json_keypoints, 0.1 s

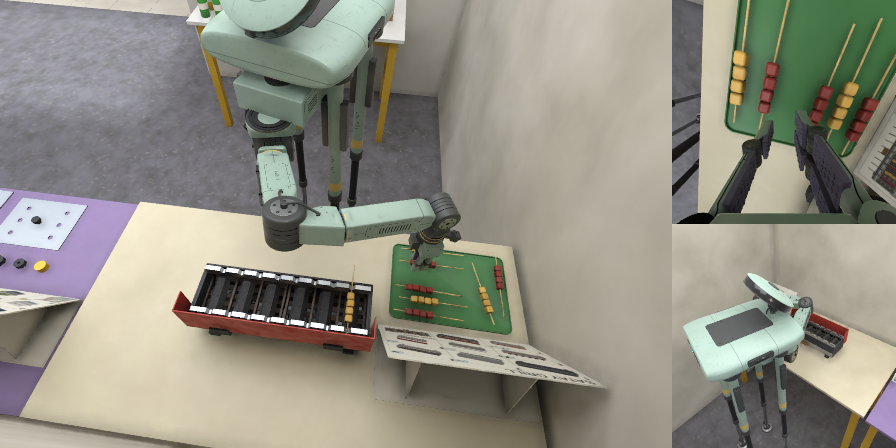R 321 502 86, 0 -1 -100, 87 50 -1, 26. Base. Camera 864 457 985, -52 -21 -83, -40 92 2
{"arm": {"points": [321.5, 503.1, 206.2, 301.5, 490.5, 86.3, 341.0, 513.4, 86.1]}, "base": [0.0, 0.0, 0.000]}

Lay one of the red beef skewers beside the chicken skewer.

{"arm": {"points": [286.8, 520.7, 189.2, 265.3, 513.5, 69.2, 308.7, 527.6, 69.2]}, "base": [-0.1, 0.1, 0.000]}
